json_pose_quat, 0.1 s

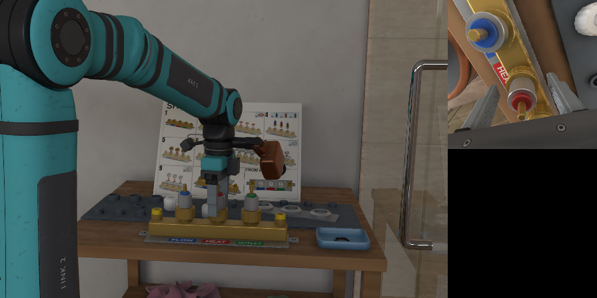R 528 -292 75, 0 1 -100, 91 -41 0, 68. Camera -603 -155 421, 97 -13 -19, -13 -99 1
{"arm": {"position": [0.528, -0.292, 0.075], "rotation": [0.002, -0.841, -0.541, -0.002], "gripper": 0.068}}

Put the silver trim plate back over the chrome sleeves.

{"arm": {"position": [0.530, -0.293, 0.113]}}
